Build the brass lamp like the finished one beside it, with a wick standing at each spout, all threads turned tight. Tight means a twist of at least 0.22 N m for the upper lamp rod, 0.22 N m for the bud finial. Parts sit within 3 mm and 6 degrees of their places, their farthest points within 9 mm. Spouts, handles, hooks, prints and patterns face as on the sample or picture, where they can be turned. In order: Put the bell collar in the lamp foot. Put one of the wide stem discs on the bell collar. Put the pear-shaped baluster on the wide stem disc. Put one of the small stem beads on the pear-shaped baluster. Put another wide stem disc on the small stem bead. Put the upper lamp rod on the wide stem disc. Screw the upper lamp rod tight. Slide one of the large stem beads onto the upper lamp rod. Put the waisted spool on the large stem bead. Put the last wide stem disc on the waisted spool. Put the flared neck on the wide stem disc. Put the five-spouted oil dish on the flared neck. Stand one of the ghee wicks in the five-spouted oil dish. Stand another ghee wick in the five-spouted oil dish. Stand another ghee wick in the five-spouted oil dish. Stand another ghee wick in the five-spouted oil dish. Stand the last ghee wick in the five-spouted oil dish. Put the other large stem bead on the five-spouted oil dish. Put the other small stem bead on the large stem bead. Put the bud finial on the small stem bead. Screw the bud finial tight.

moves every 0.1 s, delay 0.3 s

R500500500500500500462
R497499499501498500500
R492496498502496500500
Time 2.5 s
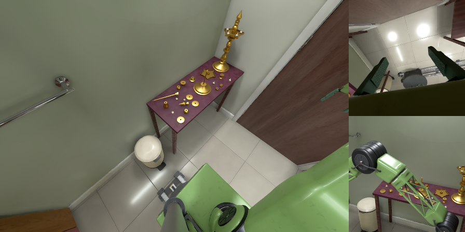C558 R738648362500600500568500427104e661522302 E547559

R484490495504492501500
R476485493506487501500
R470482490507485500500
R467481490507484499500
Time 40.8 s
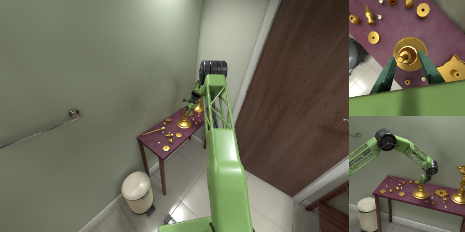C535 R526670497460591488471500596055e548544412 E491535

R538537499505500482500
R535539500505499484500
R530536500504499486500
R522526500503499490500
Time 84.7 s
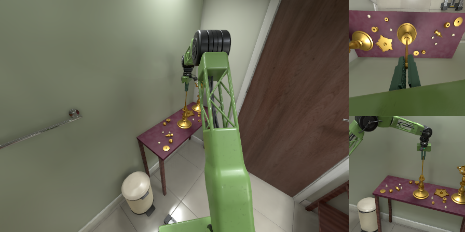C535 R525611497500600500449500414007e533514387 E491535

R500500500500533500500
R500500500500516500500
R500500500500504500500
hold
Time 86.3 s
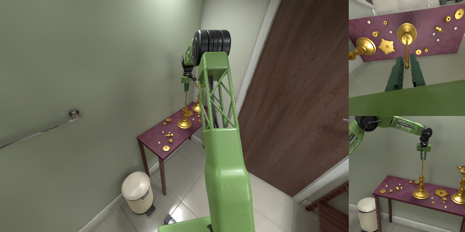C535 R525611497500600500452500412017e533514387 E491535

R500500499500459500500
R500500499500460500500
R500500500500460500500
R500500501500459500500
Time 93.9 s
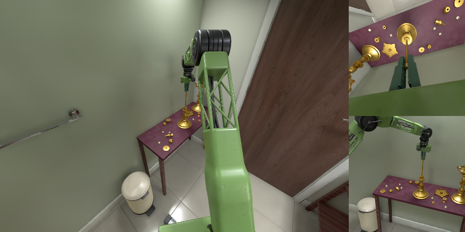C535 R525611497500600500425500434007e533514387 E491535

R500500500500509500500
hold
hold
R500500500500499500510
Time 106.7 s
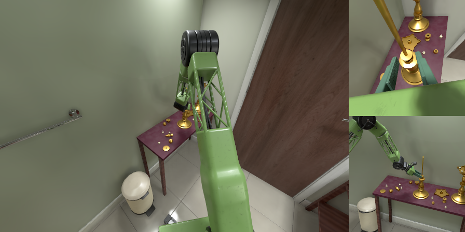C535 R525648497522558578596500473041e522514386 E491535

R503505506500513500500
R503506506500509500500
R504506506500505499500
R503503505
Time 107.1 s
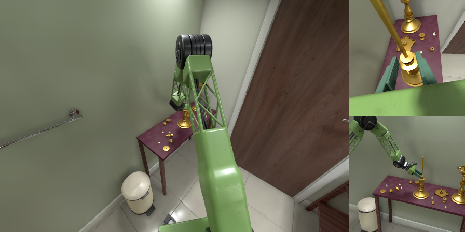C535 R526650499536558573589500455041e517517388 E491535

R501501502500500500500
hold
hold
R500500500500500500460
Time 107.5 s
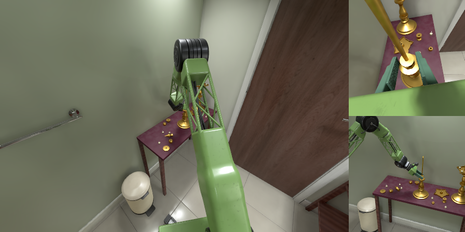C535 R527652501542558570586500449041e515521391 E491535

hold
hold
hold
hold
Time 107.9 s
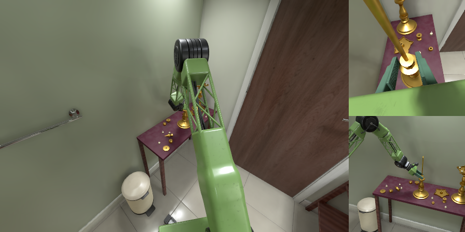C535 R527652501541558570586500449036e515521391 E491535

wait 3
R500501500
R500503501
R501506502500501500500
R501507501500505500500
R502507501500509500500
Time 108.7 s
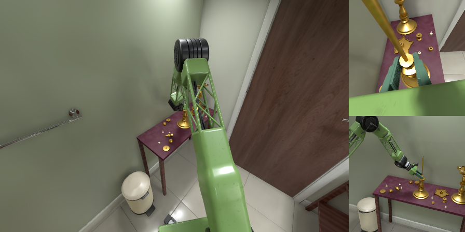C535 R527652501541558570586500449029e515521391 E491535

R502507500500511500500
R502507500500511500500
R502507500500511500500
R502507500499512500500
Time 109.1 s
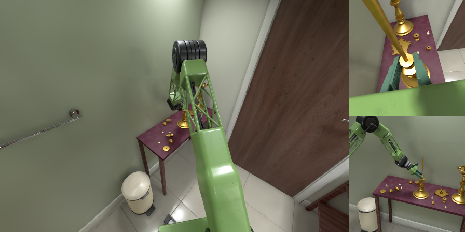C535 R528652501548558566581500441029e514522392 E491535

R502507500499512501500
R502507500500512501500
R502507500500512501500
R502507500500512500500
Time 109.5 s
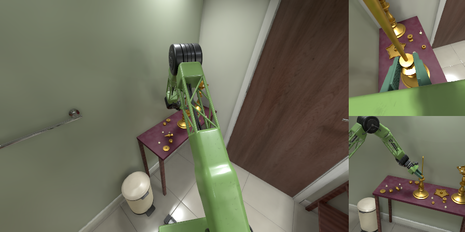C535 R528652501559558557570500428029e510525394 E491535

R502507500500512500500
R502506500500511501500
R501504500500507501500
R499501500
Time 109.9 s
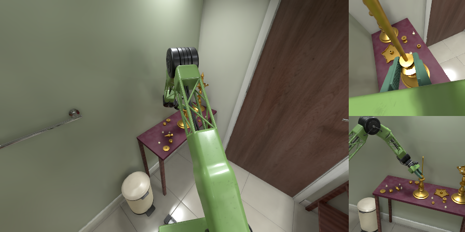C535 R529652500568558546556500417029e507529397 E491535

R499500500
hold
hold
R499500500500501500512
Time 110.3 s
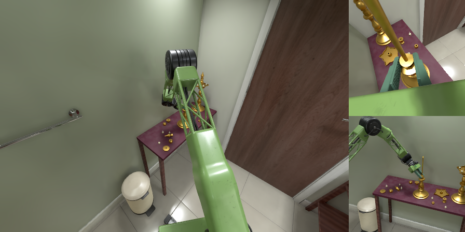C535 R529652500571558540550500413029e505531398 E491535

hold
hold
hold
hold
hold
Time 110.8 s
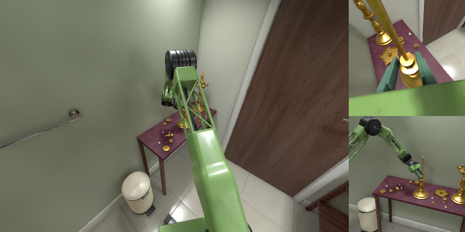C535 R529652500571558540549500413042e505531398 E491535

R495496497500500500506
R488493494
R479494493500497501500
R471501494499495501500
R463511496499492501500
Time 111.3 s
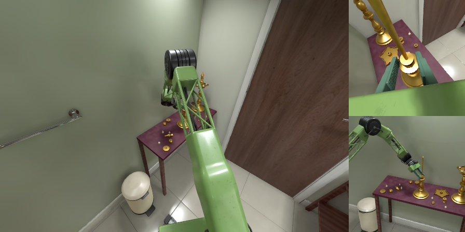C535 R527651499571558540549500413045e505531397 E491535

R458521500499489501500
R458527501499488502500
R458530500498487502500
R459532500498487502500
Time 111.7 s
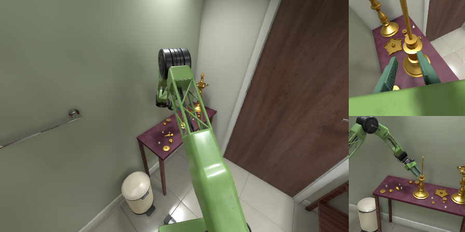C535 R513653497566559546557500418047e498529394 E491535

R460534500498488503500
R463537499497489503500
R465537499497489503500
R470535500497490503500
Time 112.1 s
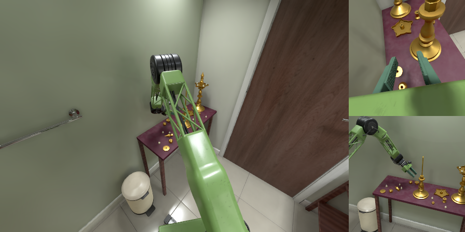C535 R495666497555562556572499430047e489535395 E491535

R476529500498492502500
R483522499498495502500
R489515499498497501500
R496506500499498501500
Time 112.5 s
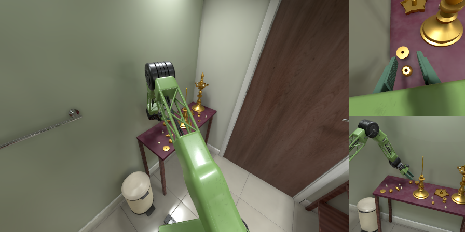C535 R480682497543567561582500442047e481544398 E491535

R499502500
hold
hold
R500506500
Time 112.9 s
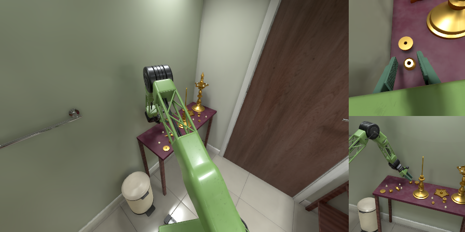C535 R476687496540569561584500446047e479548400 E491535

R500513500
R500520501
R500521501
R500518500
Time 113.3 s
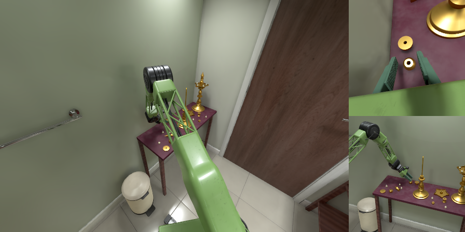C535 R476689496540569561584500446047e479548400 E491535

R500512499
R500505500
hold
hold
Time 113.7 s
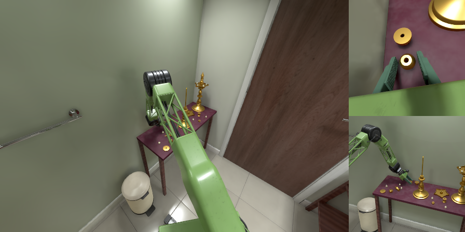C535 R477697496540569561584500446047e477554403 E491535

hold
R500500500501500500460
R500500500501500500460
R500500500500500500460
R500500500500500500462
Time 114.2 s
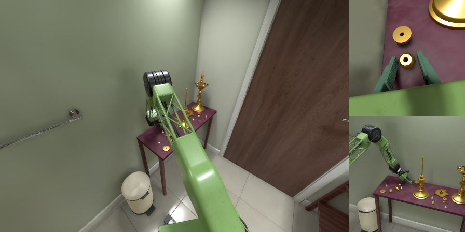C535 R476698496540569561584500446047e477555404 E491535

hold
hold
hold
hold
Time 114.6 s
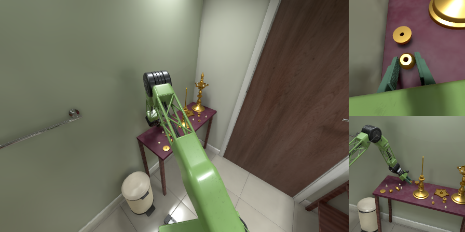C535 R476698496539568562584500446037e477556404 E491535

R500492500
R501483500
R505469500499500499500
R508460500
R512453500
R514451501499500499500
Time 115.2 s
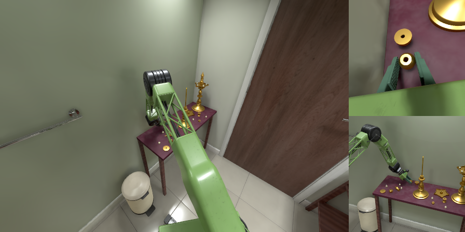C535 R477695496539568562584500446037e478553403 E491535

R514450501
R514450501
R515450502
R515451502500499500500
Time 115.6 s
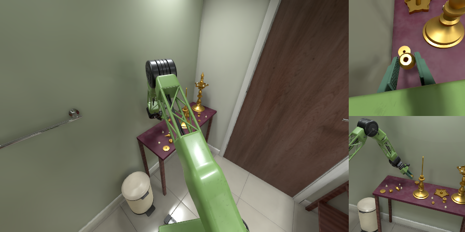C535 R482675497540569561584498446037e484539396 E491535

R514451501
R514450501501499500500
R515451502
R517451502501500500500
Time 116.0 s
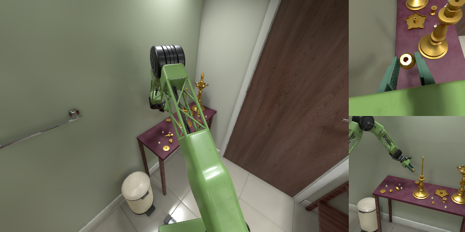C535 R488654497540569561585498447037e492524387 E491535

R519452502
R521453501501500500500
R524455502
R527456503
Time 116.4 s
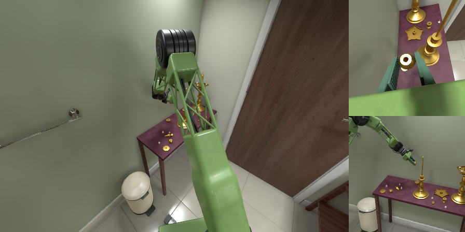C535 R495632498539568562585499447037e500512378 E491535

R530458503
R533461502
R534466502501501501500
R534471503
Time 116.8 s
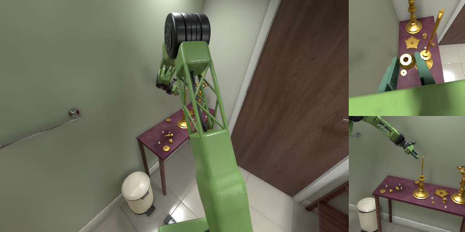C535 R505612499539568562585499447037e509502369 E491535

R530479503500501500500
R523488502
R514500501
R507506500
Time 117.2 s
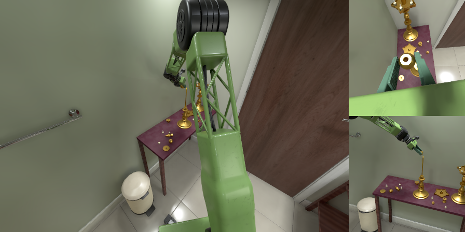C535 R520597500539568562585500447037e519496363 E491535

R501506500
R500502500
hold
hold
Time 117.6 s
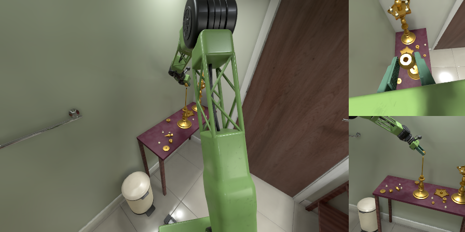C535 R527596501539568562584500446037e522495363 E491535

hold
R500502500
R500504500
R500505500
R499504500
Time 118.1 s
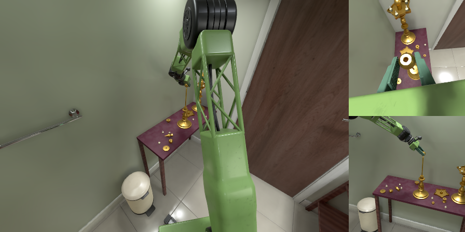C535 R527596501539568562584500446037e522495363 E491535

R499504500
R500504500
R500504500
R500504499
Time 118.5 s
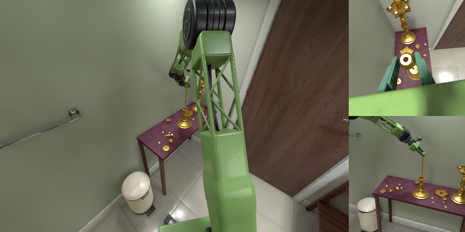C535 R527598501539568562584500446037e522496364 E491535

R500503499
hold
hold
hold
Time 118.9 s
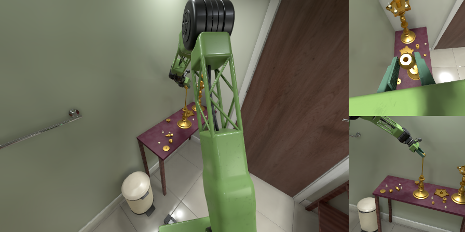C535 R527600501539568562584500446037e522497365 E491535

R500507500
R500515500
R500524500
R500528500
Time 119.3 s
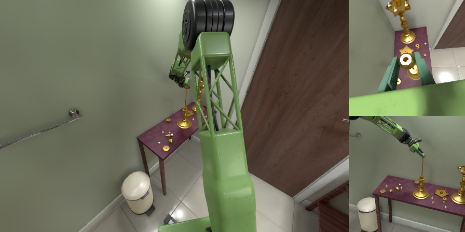C535 R527601501539568562584500446037e522497365 E491535

R500531500
R500532500
R500531500
R500532499
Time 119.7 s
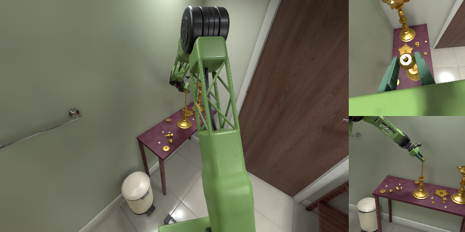C535 R527612501539568562584500446037e521500369 E491535

R500532499
R499530500
R499531500
R500530500
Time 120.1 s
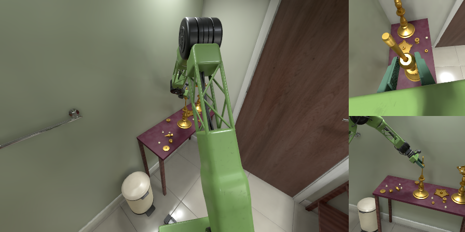C535 R527627501539568562584500446037e520506376 E491535

R500526500
R500521500
R500514499
R500510499
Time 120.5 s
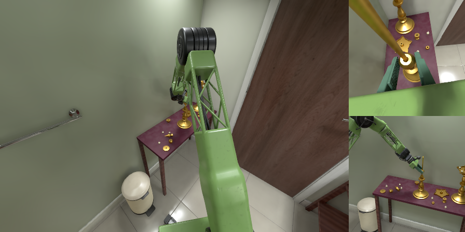C535 R527640501539568562584500446037e518512383 E491535

hold
R500500500
hold
hold
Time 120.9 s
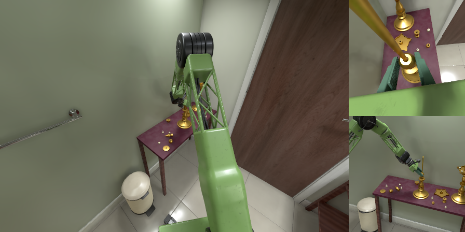C535 R527646501539568562584500446037e518516387 E491535

R500500500500500500511
hold
hold
hold
R499499499
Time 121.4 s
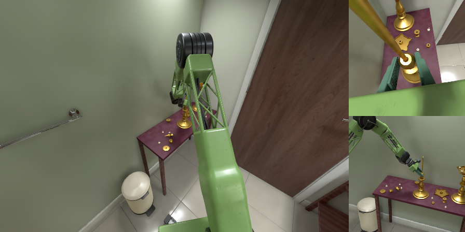C535 R527646501539568562584500446039e517516387 E491535

R497495495
R494488491
R493476490500498501500
R493466491500495501500
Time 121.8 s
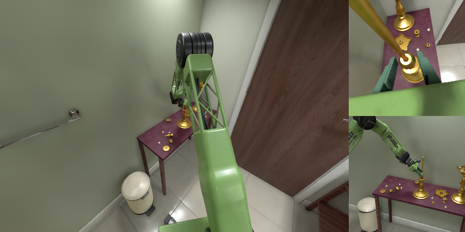C535 R527646500539568562584500446048e517516387 E491535

R496458492499492501500
R499458493499490502500
R504467490498490502500
R507480485497491501500
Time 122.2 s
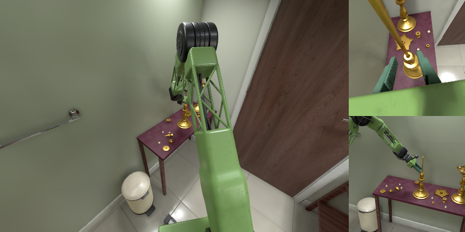C535 R524634496536568564587501451048e518509379 E491535

R511496484495492500500
R515510486494493500500
R522523497494493501500
R528531506493492501500
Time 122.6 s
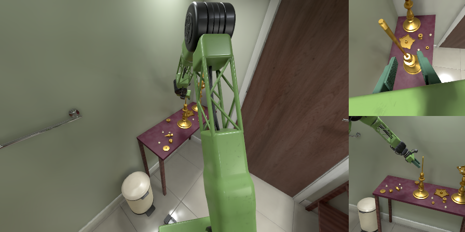C535 R526622491525571566593501464048e524498367 E491535

R531536514494492501500
R530535519496492502500
R530534523497492502500
R529533524498492501500
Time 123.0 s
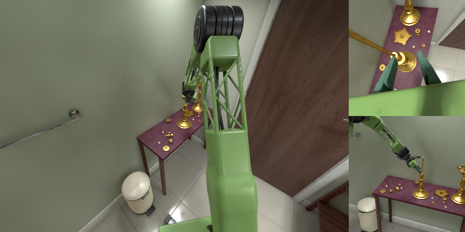C535 R536632491517578561597499475048e532499370 E491535

R528532525499492501500
R528531525500492502500
R526529525501492502500
R524527525502493501500
